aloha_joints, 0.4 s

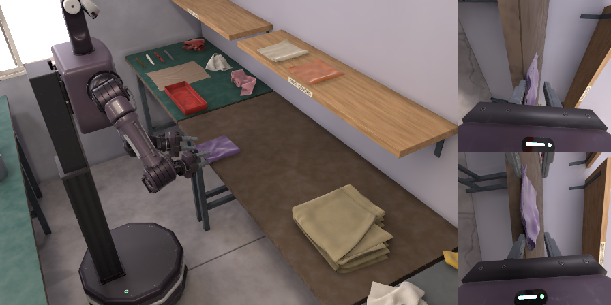R joints 17 42 -99 93 71 -11 -48, 421 -127 25, 96 23 -17, 17 4 98, 39. L joints 13 23 -93 85 69 -13 -59, 422 4 25, 95 -24 -17, 17 -5 98, 38. Torso joints 767. Base. Camera -120 -1565 1176, 33 73 -59, 89 -46 -7
[0.229, 0.404, -1.628, 1.490, 1.209, -0.233, -1.030, 0.34, 0.301, 0.728, -1.730, 1.627, 1.241, -0.199, -0.837, 0.36, 0.767, 0.000, 0.000, 0.000]

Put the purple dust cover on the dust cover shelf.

[0.234, 0.408, -1.625, 1.505, 1.206, -0.241, -1.039, 0.31, 0.306, 0.740, -1.727, 1.651, 1.237, -0.206, -0.848, 0.35, 0.767, 0.000, 0.000, 0.000]
